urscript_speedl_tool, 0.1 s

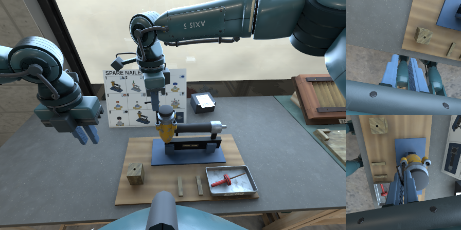R -54 285 357, -1 100 -1, -24 1 97, 4. L -218 305 242, 1 100 1, 100 -1 4, 19. Base. Head -3 42. Camera 592, 0 67 74, 100 0 0

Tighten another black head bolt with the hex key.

speedl(in_tool([-0.002, -0.005, -0.025, 0.00, 0.01, -0.94]), a=5) # right
rq_move(254) # right
speedl(in_tool([0.000, 0.000, 0.000, 0.00, 0.00, 0.00]), a=5) # left
rq_move(210) # left
set_base([0.000, 0.000, 0.00])
set_head([0.00, 0.00])
